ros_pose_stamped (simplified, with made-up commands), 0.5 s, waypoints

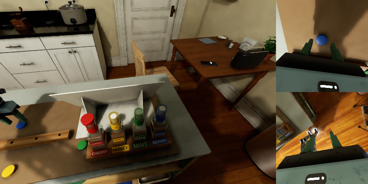R 360 -442 321, 0 0 -100, -17 -98 0, 49. L 483 599 60, -1 -1 -100, 15 -99 1, 59. Base. Head -1 45. Camera 165 -1 573, 71 -1 -71, -2 -100 0
right_pose: {position: {x: 0.3602, y: -0.4425, z: 0.3212}, orientation: {x: 0.996, y: -0.087, z: -0.001, w: 0.001}}
right_gripper: {position: 0.0487}
left_pose: {position: {x: 0.4829, y: 0.5995, z: 0.0603}, orientation: {x: 0.997, y: 0.073, z: -0.005, w: 0.004}}
left_gripper: {position: 0.0587}
base: {forward: 0.0000, left: 0.0000, turn_left: 0.000}
head: {pan: -0.017, tilt: 0.786}

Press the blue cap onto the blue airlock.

right_pose: {position: {x: 0.3606, y: -0.4421, z: 0.3208}, orientation: {x: 0.996, y: -0.087, z: -0.001, w: 0.001}}
left_pose: {position: {x: 0.4829, y: 0.6012, z: 0.0345}, orientation: {x: 0.997, y: 0.073, z: -0.005, w: 0.004}}
base: {forward: 0.0001, left: 0.0001, turn_left: 0.000}
